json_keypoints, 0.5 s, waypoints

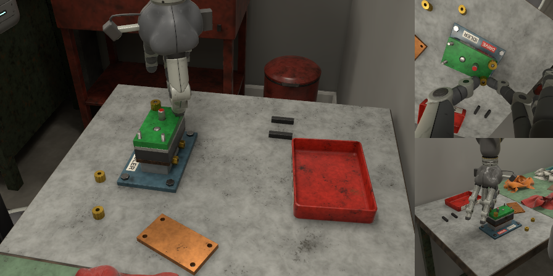R 517 68 105, 0 0 -100, -50 87 0, 12, tips 0 -20 175, 30 117 163, 0 15 177, -30 116 164. Base. Camera 780 -533 512, -26 75 -60, 95 31 -3
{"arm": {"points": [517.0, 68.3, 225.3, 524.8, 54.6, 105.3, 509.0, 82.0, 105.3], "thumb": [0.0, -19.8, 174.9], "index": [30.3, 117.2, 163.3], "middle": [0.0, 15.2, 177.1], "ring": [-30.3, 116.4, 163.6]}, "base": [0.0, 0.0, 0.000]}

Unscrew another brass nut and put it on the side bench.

{"arm": {"points": [517.6, 68.3, 225.6, 527.5, 68.6, 105.6, 507.6, 67.6, 105.6], "thumb": [0.0, -9.4, 171.9], "index": [30.3, 101.9, 173.6], "middle": [0.0, 0.9, 171.1], "ring": [-30.3, 100.7, 173.7]}, "base": [0.6, 0.0, 0.001]}
